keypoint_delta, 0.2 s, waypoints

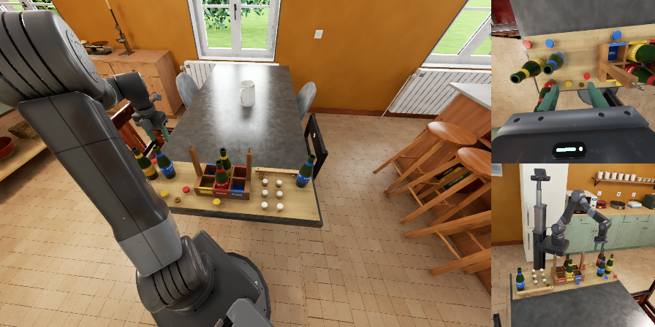R -370 455 555, 1 100 0, 100 -1 -10, 56. Base. Head -49 48. Camera 763, 0 74 67, 100 0 0

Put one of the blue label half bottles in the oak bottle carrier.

R461527518498500501498501501 B500500500 E501500
